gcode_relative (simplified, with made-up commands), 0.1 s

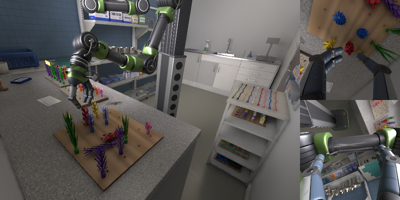R 258 -222 1550, 0 0 -100, 100 0 0, 126, tips 0 -75 146, 12 74 147, -12 74 147. L 582 439 1037, 0 0 -100, 62 79 0, 33, tips 0 26 146, 12 -24 147, -12 -25 147. Base. Camera 558 1020 1324, -40 -80 -45, -91 41 6

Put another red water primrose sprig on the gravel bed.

T2 G91 G1 X-0.4 Y0.6 Z-6.9 A0.0 B0.0 C0.0 S33.6
